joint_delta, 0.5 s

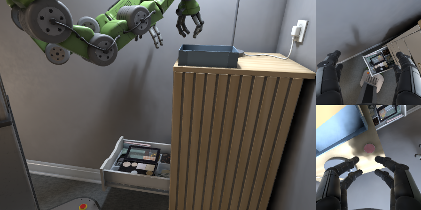R joints -7 58 50 23 124 148 18, 701 -107 801, 30 11 -95, -35 94 0, 36, tips 18 -29 146, 18 23 146, -18 23 146, -18 -23 146. L joints -15 30 83 14 94 155 -135, 619 135 746, 25 25 -94, 31 -94 -17, 126, tips 18 74 147, 18 -74 147, -18 -74 147, -18 74 147. Torso joints 712. Camera -19 -894 894, 52 76 -40, 83 -56 1

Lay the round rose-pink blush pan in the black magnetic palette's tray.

R499497504499498503499508t500499501i500507501m500507501r500493501 L500498503499500500499500
